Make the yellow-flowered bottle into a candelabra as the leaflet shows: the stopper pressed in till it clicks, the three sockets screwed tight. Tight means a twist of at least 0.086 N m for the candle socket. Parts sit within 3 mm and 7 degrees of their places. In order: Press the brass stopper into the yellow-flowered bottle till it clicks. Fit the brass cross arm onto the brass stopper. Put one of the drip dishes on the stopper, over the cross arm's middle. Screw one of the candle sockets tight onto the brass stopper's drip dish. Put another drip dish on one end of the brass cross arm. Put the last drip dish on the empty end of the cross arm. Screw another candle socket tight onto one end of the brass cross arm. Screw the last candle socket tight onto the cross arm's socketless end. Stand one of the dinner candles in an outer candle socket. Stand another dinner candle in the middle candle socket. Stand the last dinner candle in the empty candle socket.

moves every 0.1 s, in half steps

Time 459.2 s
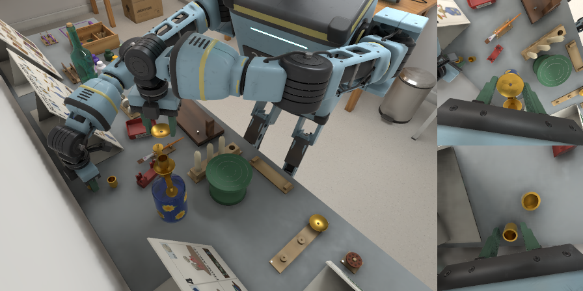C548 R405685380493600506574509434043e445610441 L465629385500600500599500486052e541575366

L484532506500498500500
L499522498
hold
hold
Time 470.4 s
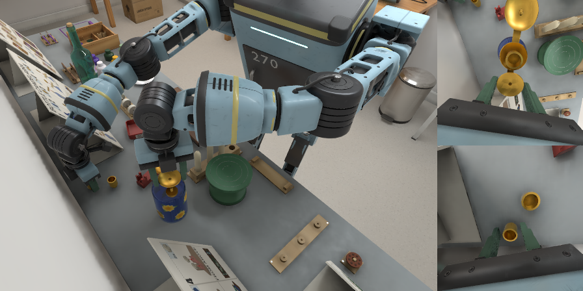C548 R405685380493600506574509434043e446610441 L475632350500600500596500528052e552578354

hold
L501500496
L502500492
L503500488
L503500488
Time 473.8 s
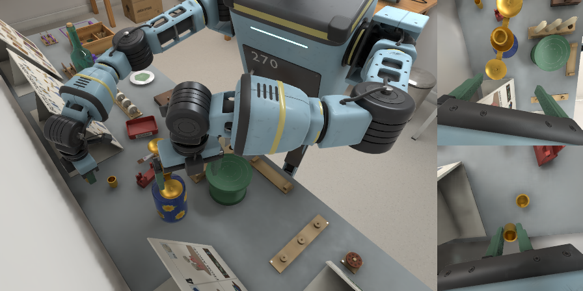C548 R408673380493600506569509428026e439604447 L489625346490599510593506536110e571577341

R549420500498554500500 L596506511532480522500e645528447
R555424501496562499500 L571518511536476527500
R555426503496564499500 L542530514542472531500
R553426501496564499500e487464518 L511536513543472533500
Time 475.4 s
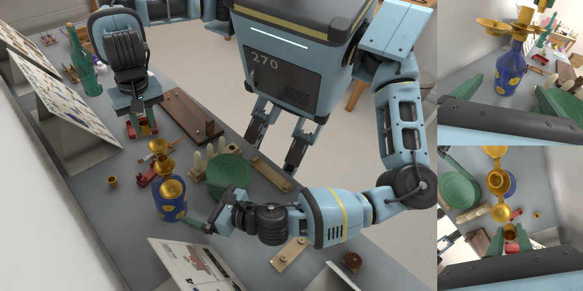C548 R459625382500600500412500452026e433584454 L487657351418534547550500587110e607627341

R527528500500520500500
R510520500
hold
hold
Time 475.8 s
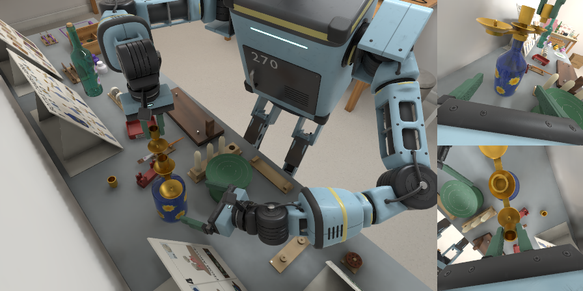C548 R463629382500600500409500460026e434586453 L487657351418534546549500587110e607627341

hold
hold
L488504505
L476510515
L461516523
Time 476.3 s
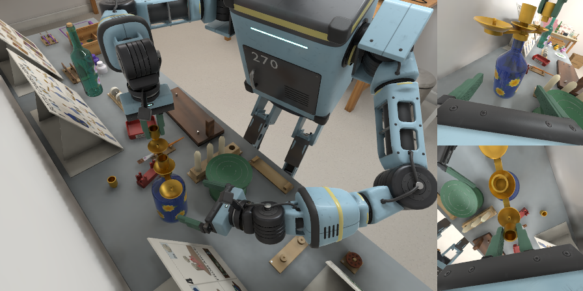C548 R463629382500600500409500460026e434586453 L485658353418534546549500587110e605627342

L452518527
L450520529
L450520527
L452520527
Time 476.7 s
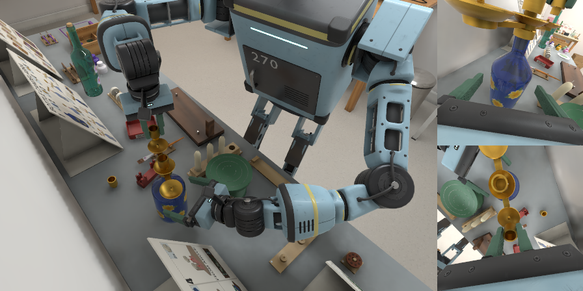C548 R463629382500600500409500459026e434586453 L474663359418534546549500587110e595630344

L455520526
L462518522
L471512516
L485506509
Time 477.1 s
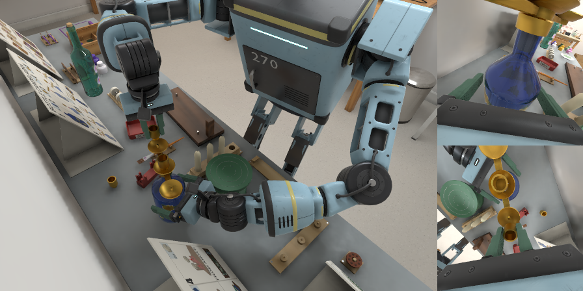C548 R463629382500600500409500459026e434586453 L466666363418534546549500587110e586632348

hold
hold
hold
L500500500500500500460
L500500500500500500460
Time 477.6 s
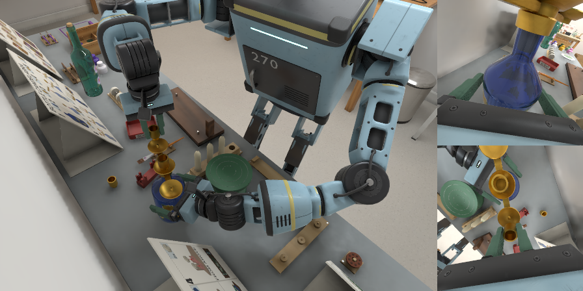C548 R463629382500600500409500459026e434586453 L465666364418534546549500587104e586632348

L500500500500500500460
L500500500500500500460
L500500500500502500490
L500500500500502500490
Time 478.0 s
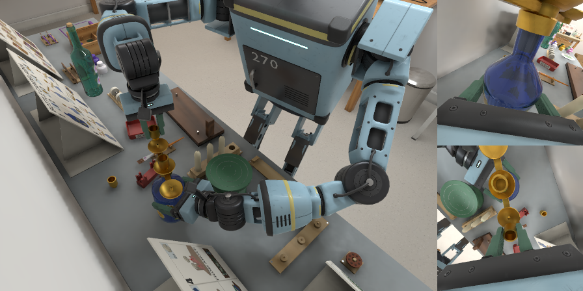C548 R463629382500600500409500459026e434586453 L465667364418534546549500587088e586632348

L500500500500500500490
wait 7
R500500498
R503500495
R504502491
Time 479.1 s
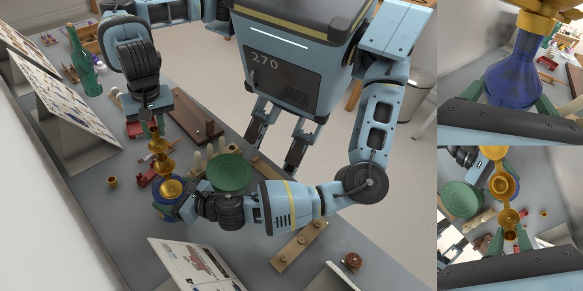C548 R463629381500600500409500459026e434586453 L465667364418534547550500587088e585632348

R505502489
R505502489
R505502489
R504502491
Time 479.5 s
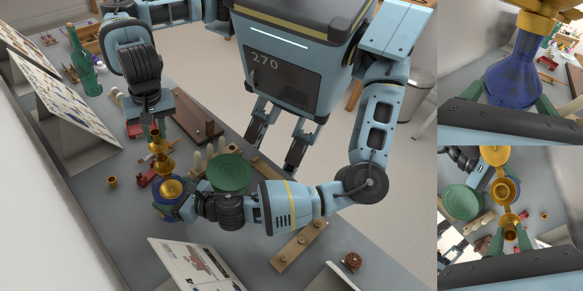C548 R464629379500600500409500459026e435586451 L465667364418534547550500587088e585632348

R503504495
R501506496
R500508500
R500510502
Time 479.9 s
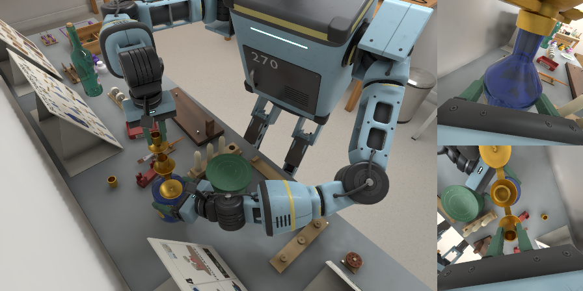C548 R465631379500600500409500459026e436586450 L465667364418534547550500587088e585632348

R500510502
R500510500
R500508500
R500504500
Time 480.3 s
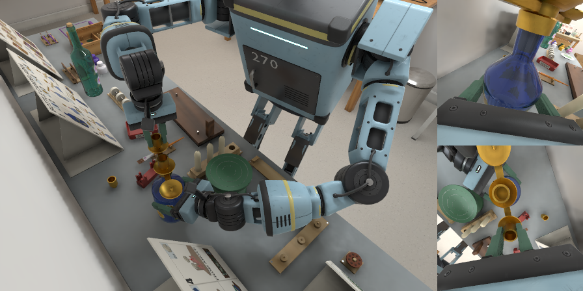C548 R465633379500600500409500459026e435587450 L465667364418534547550500587088e585632348

hold
hold
R500502500500546498500
R500504500502590499500
R498504500502606499500e500496500
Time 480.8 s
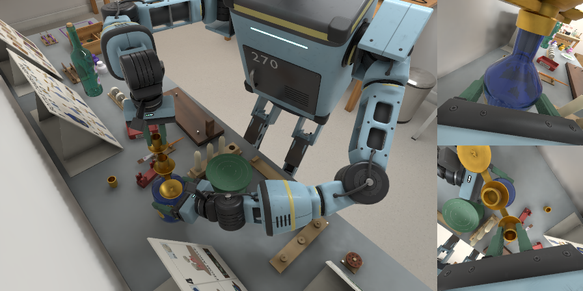C548 R464633379499600500400499491026e435588450 L465667364418534546549500587088e585632348

R498504500502608499500
R498504500502608499500
R498504501502608499500
R498504501502608499500
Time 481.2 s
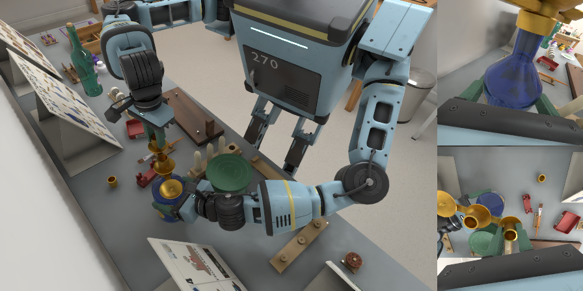C548 R464633379500600500425500566026e435587450 L465667364418534546549500587088e585632348

R500504502502608499500
R500504502502608499500
R500504502502608499500
R500504502502608499500e500496502
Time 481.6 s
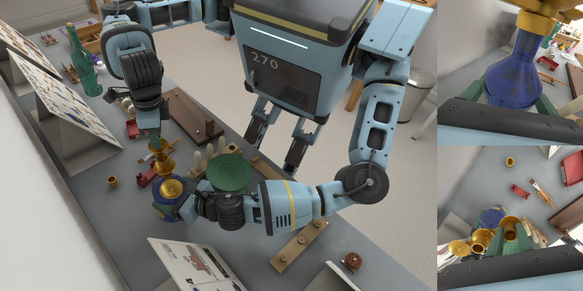C548 R464633379500600499496501600026e435587451 L465667364418534546549500587088e586632348

R500504502502608499500
R500504502502608499500
R500504502502600499500
R500504502502562499500
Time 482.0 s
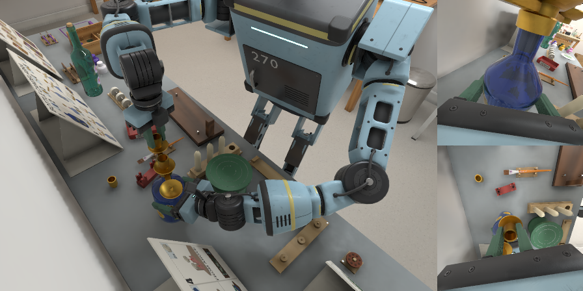C548 R464633379500600499568501573026e435587451 L465667364418534546549500587088e585632348

R500504502502522499500
hold
hold
R500500500500500500500
hold
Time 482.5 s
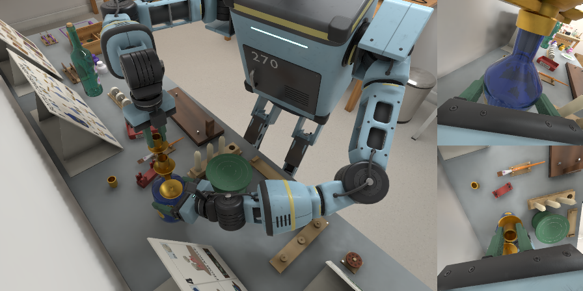C548 R464633379499600499575501566026e435587451 L465667364418534546549500587088e585632348

hold
hold
R500500500500500500510
hold
hold
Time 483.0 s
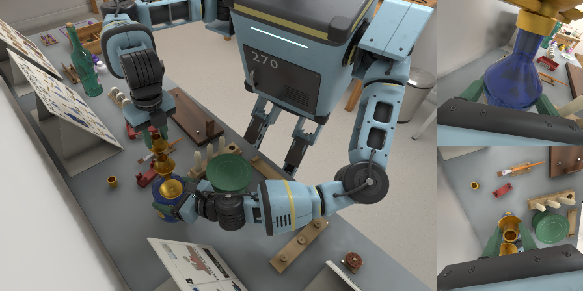C548 R464633379499600499575501566036e435587451 L465667364418534546549500587088e585632348

hold
R500500500500496500500
R500502500502464499500
R500504502500422498500
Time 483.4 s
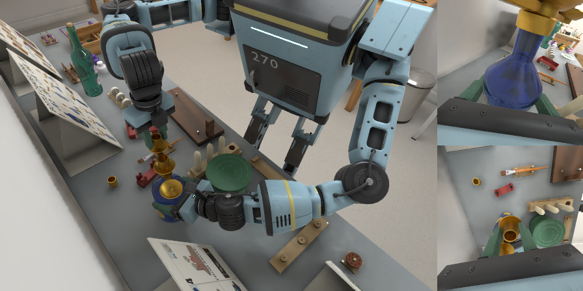C548 R464633379500600500561500579036e435587451 L465667364418534546549500587088e586632348

R500504500498398500500
R500502500498390500500
R502500499498388500500
R500500498498390500500
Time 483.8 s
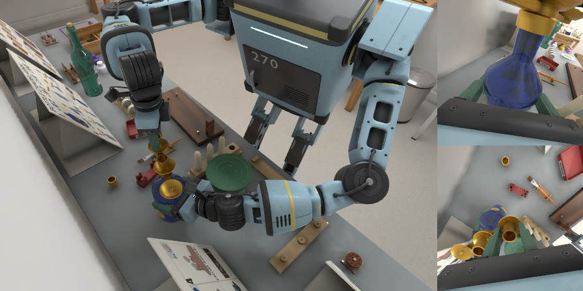C548 R464633379501600500483500599036e435588451 L465667364418534546549500587088e586632348

R500500500498390501500
R500500500498388501500
R500500500498388500500e500494500
R500500500498390500500
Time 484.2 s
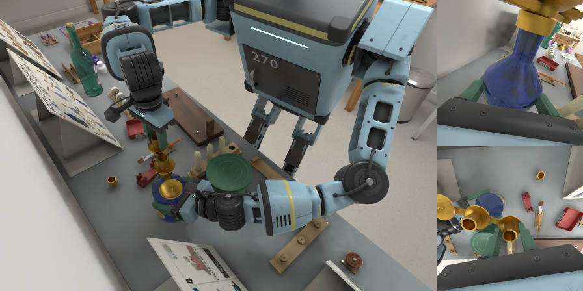C548 R464633379500600500416500554036e435588451 L465667364418534546549500587088e585632348

R500500500498390500500
R500500500498388500500
R500500500498388500500
R500500500498390500500
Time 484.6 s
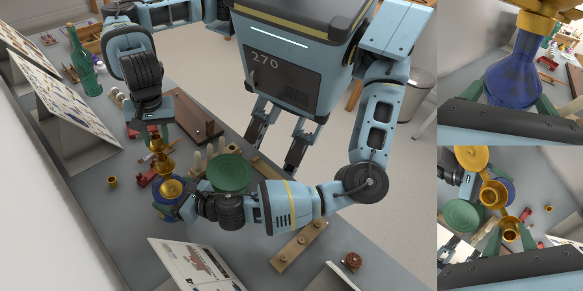C548 R464633379500600500404500473036e435588451 L465667364418534546549500587088e585632348

R500500500498390500500
R500500500498390501500
R500500500498388501500
R500500500500388500500e500494500
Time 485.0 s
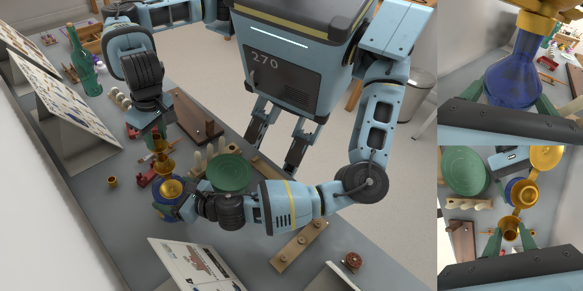C548 R464633379500600500455500411036e435588451 L465667364418534546549500587088e585632348

R500500500500390500500
R500500500498390500500
R500500500498388500500
R500500500498388500500
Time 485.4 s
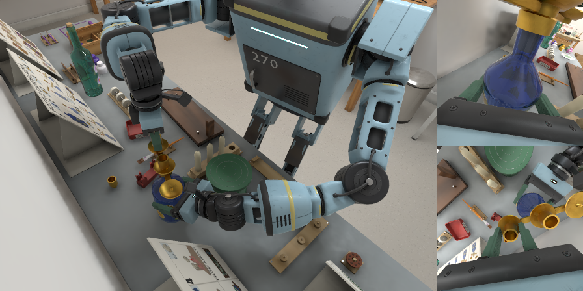C548 R464633379500600500536500407036e435588451 L465667364418534546549500587088e586632348

R500500500498390500500
R500500500500390500500
R500500500500388500500
R500500500498390500500
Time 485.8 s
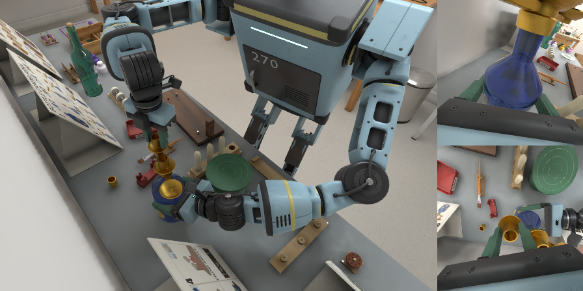C548 R464633379500600500593500465036e435588450 L465667364418534546549500587088e585632348

R500500500498422500500
R500500500500468500500e500492500
hold
R500500500500500500500
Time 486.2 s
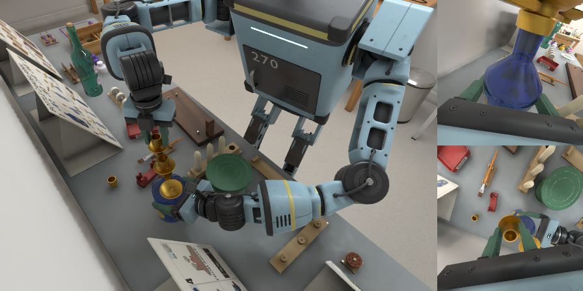C548 R464633379500600500599500488036e435587451 L465667364418534546549500587088e585632348

hold
R500500500500500500481
hold
hold
hold
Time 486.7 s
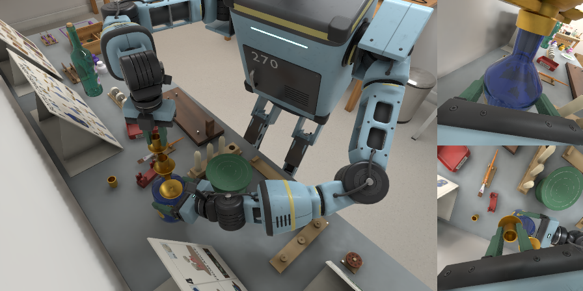C548 R464633379500600500599500488027e435587451 L465667364418534546549500587088e585632348

R498500500500502500500
R498500500500534500500
R500500500500578500500
R500500500502604500500
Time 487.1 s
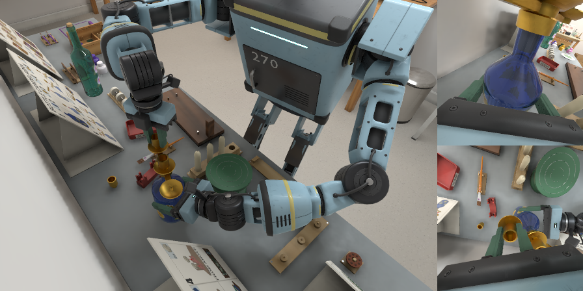C548 R464633379500600500588500452027e435588451 L465667364418534546549500587088e585632348

R500500500502610500500
R500500500502610500500
R500500500502610500500
R498500500502612499500
